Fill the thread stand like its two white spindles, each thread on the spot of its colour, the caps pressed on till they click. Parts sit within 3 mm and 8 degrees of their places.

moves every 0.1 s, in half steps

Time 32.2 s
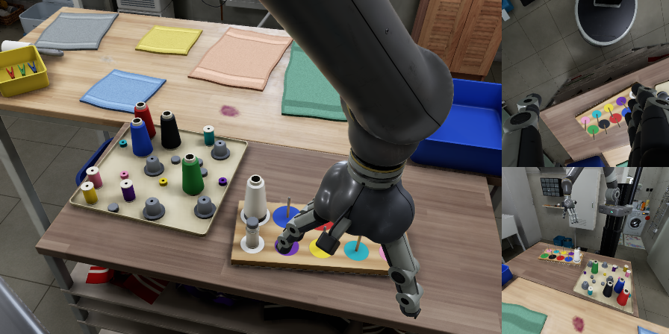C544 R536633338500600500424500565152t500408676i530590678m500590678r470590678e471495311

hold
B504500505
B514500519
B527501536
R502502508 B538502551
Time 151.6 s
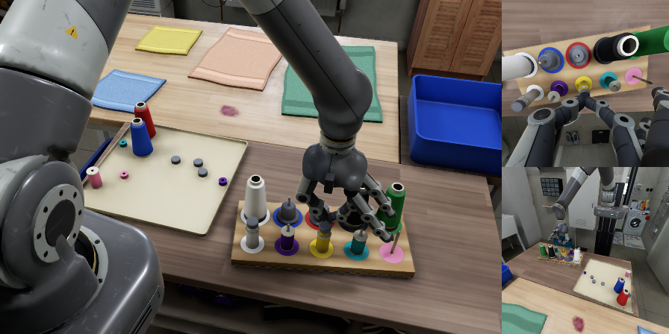C544 R539670393503600499596497471000t500488676i530616664m500507678r470615665e472527391

Ri500498501m500488495r500504497
Rt500508497i500498502m500487495r500502498
Ri500498502m500486494r500501499
R496492501t500507497i500492505m500489495r500496503
R489480505t500502499m500496498r500492506
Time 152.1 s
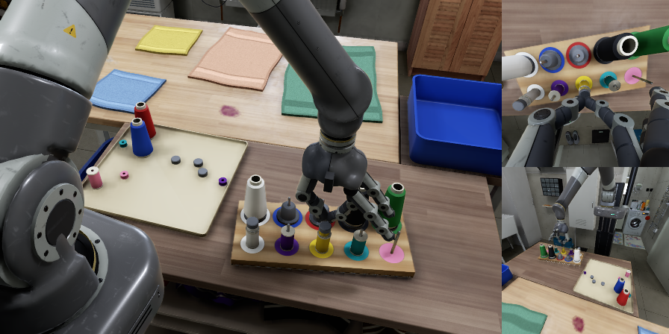C544 R539669393503600499596496471000t500489676i530612667m500507678r470617664e471526391

R470472511t500500499i500497502m500499499r500494504
R445472519t500491500i500507495m500509500r500503498e446474497
R425476529t500481500i500515490m500520500r500511491e430474498
R411480534500500500500t500480500i500514489m500523500r500511491e423476496
R406488535i500510492m500516500r500505496e421480496
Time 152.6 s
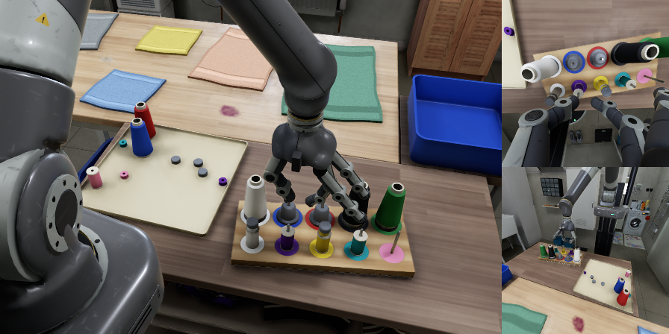C544 R523662399504600499596496471027t500474676i530620661m500524678r470618663e456519390

R404492538r500508493
R404496538t500497500r500505496
R404498538t500499500r500503497
R404500536m500499500
R402502538t500501500m500499500
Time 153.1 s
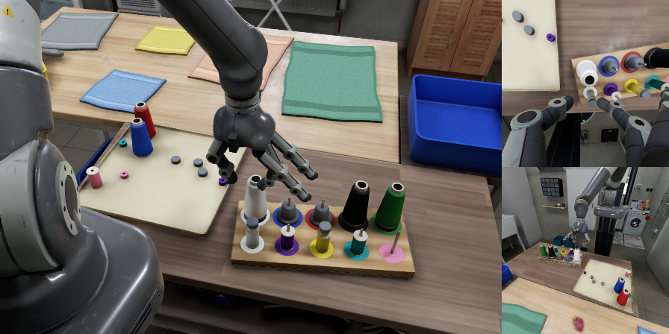C544 R497661409504600499596496471041t500467676i530625657m500531678r470624657e435516387

R402504538
R404506536e425508487
R404506536
R404508538
R404508538
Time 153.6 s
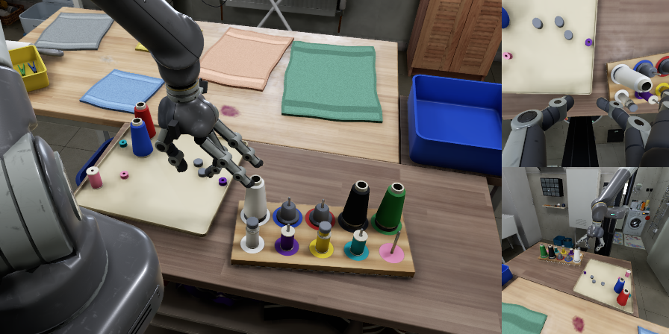C544 R470662419504600499596496471040t500467676i530625657m500530678r470625656e415518383

R404510538
R404512536
R404512538
R406514537500500500500
R406516537e439534484
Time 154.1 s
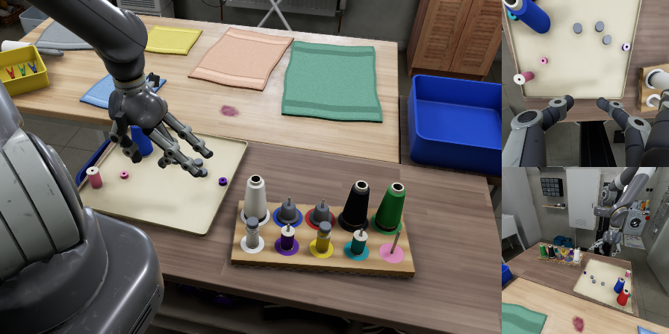C544 R443666430504600499595496471040t500467676i530625657m500530678r470625656e398524379

R406518535
R406522535
R406524537
R408528535
R415532533
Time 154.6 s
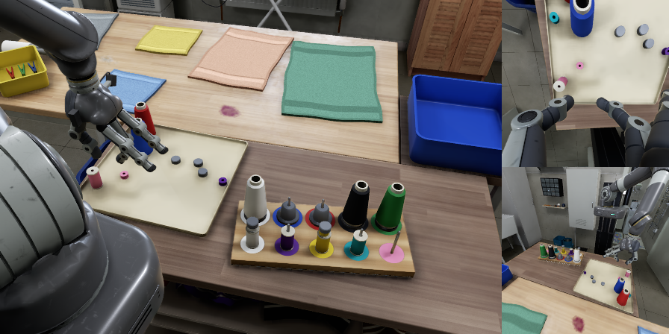C544 R417672439504600498596495471040t500467676i530625657m500530678r470625656e384535375

R428536528
R451536520
R474532510
R489520505
R498508500
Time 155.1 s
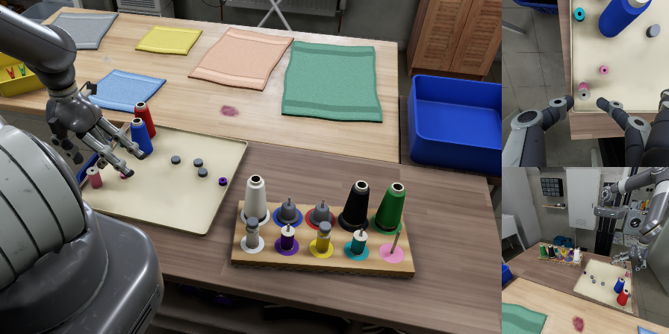C544 R405681444504600498596495471040t500467676i530625657m500530678r470625656e379544376

hold
hold
hold
R500508500
R500518500
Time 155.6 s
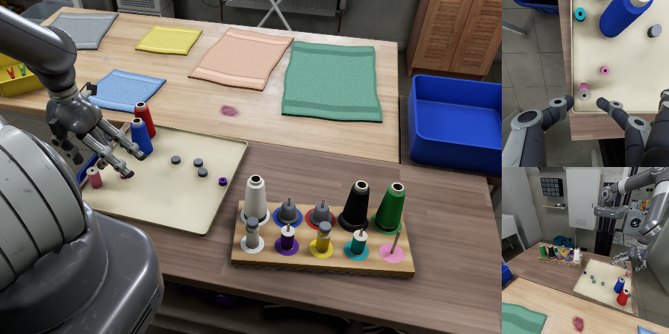C544 R405681444504600499596496471040t500467676i530625657m500530678r470625656e379544377

R500528500
R500534500
R500532500
R502526500t500504500m500496500e495522505
R502518500t500505500m500495500
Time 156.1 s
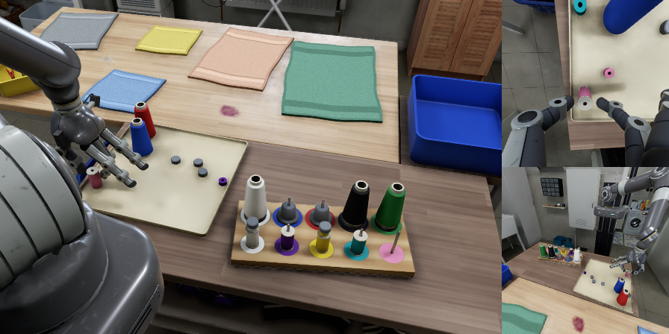C544 R405689444504600499596496471038t500468676i530625657m500530678r470625656e379550379

R500510500t500505500m500495500
Rt500505500m500495500
Rt500505500m500495500
Rt500505500m500495500
Rt500501500m500499500
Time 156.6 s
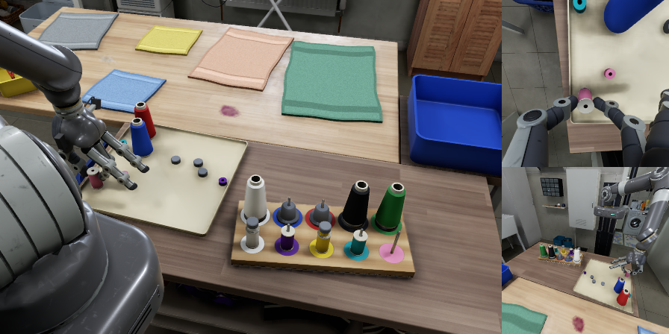C544 R405691444504600499596496471025t500475676i530625657m500523679r470625656e379551379

Rt500504498i500497503m500492497r500497503
Rt500508497i500493506m500485495r500493506
Rt500511496i500493506m500482493r500493506
Ri500492506r500492506
R500498500t500512496i500492506r500492506
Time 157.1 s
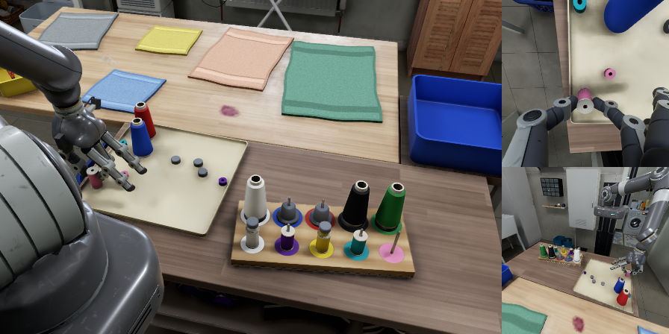C544 R405691444504600499596496471023t500475675i530616664m500521678r470616664e379551379

R502486500i500492506m500483494r500492506
R507470496500498500500i500492505r500492505
R525450492i500492505r500492505
R544438487500496500500i500492505r500492505
R563434481500494500500i500492505r500492505
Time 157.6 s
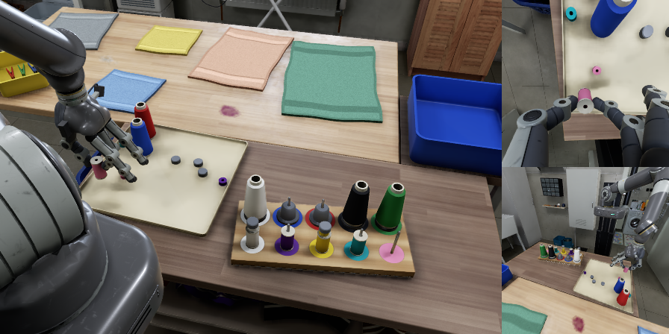C544 R412679442504600499596496473023t500476675i530604672m500521678r470604672e381542378

R576438475500492498500
R586446471498490499500
R589452470498490500500
R594458471500490500500e548452503
R596462471500490500500
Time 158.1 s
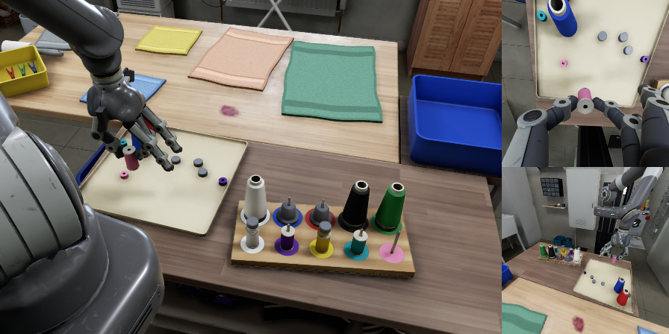C544 R436665434504600500598496482023t500476675i530599675m500521678r470599675e394526377

R593464469498490499500
R596466471498492499500
R598470470500490500500
R599474468500490500500
R599476468498490499500
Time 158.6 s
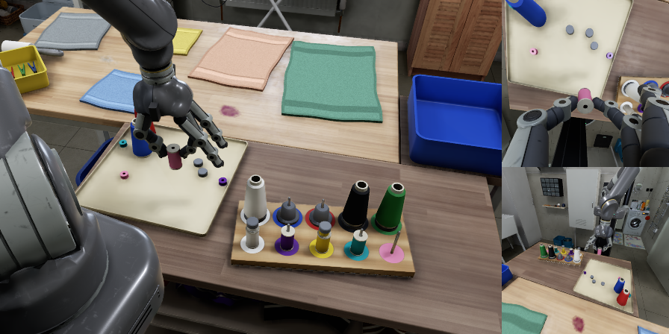C544 R463657426504600500600496492023t500476675i530599675m500521678r470599675e411515379

R597476468498490499500
R597478468500490500500
R600480470500490500500e561486506
R601482467500490498500
R600484470500490498500
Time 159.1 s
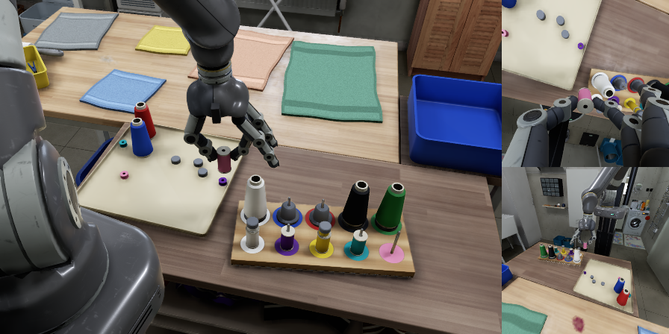C544 R490651417504600501600496502022t500476675i530599675m500521678r470599675e429510380

R599486468500490500500
R601488467500490500500
R602488469500490498500
R599490468500490498500
R599494468500490498500e567508506
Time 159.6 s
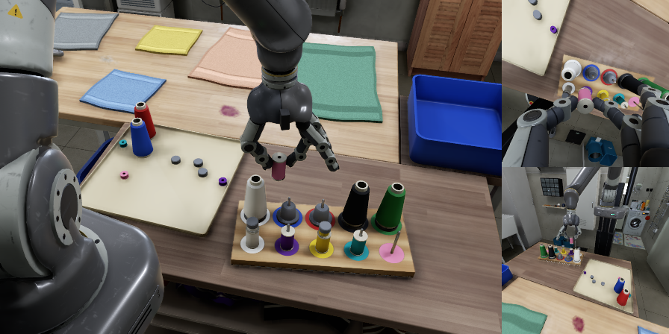C544 R518648408504600501599496512022t500476675i530599675m500521678r470599675e449509381

R601496467500490500500e567512506
R602498469500490500500e571516503
R601500467500490498500e572518499
R601502467500490498500e574522499
R601508467500490500500e576526498
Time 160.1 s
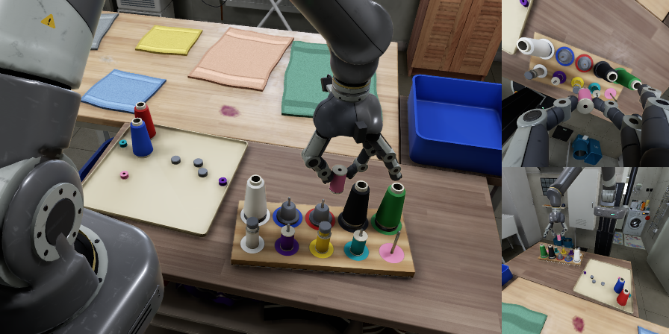C544 R546649400504600500597496522022t500476675i530599675m500521678r470599675e469513382

R599514468502490500500e577530496
R599518468501490498500
R594528471501490498500
R586538473500490498500
R569546477500494500500
